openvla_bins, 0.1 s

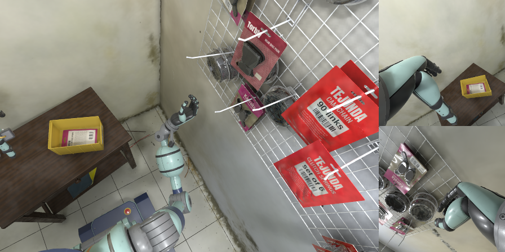R 1 -95 958, 12 -59 -80, 88 -31 36, 16, tips 15 31 124, 21 62 126, 4 62 125, -12 63 121. L -462 20 594, -12 38 92, 49 82 -28, 96, tips 15 12 123, 21 -106 124, 4 -106 125, -13 -107 122. Camera 1282, 12 -38 -92

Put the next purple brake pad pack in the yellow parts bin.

147 128 126 128 110 135 42 128 128 128 128 128 128 128 128 128 128 128 128 128 128 128 128 128 128 255 128 128 128 128 128 128 128 128 128 128 128 128
